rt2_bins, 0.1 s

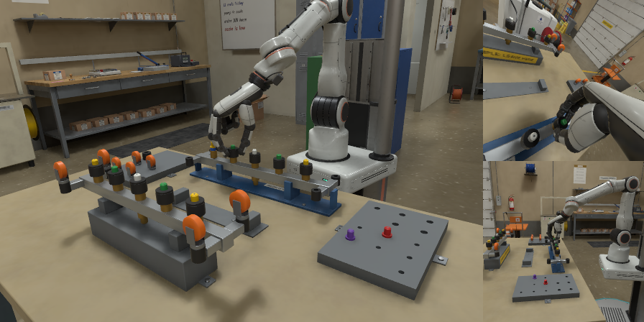R 538 42 105, 0 0 -100, 81 -59 0, 22, tips 23 46 176, 34 90 178, 9 90 177, -15 61 80, -31 59 72. Base. Camera 1085 815 402, -56 -76 -33, -79 61 -5

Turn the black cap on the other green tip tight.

0 129 129 128 128 128 92 241 128 128 128 128 128 128 128 128 128 128 128 128 128 128 128 128 128 128
